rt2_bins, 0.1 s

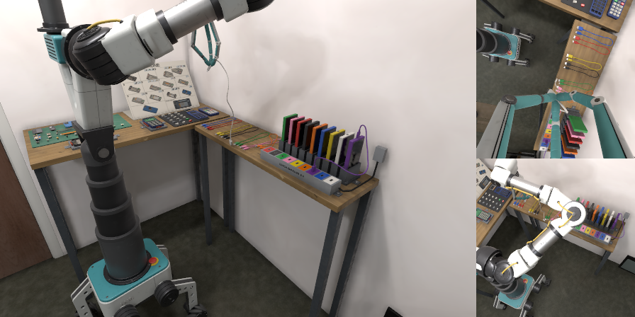R 448 -47 1200, 13 -3 -99, 95 -27 13, 0, tips 0 -5 197, 4 4 199, -6 4 199. Base. Camera -181 -922 1358, 58 66 -47, 75 -66 0

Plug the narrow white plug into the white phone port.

0 127 106 121 129 130 117 222 128 128 128 128 128 128 128 128 128 128 128 128
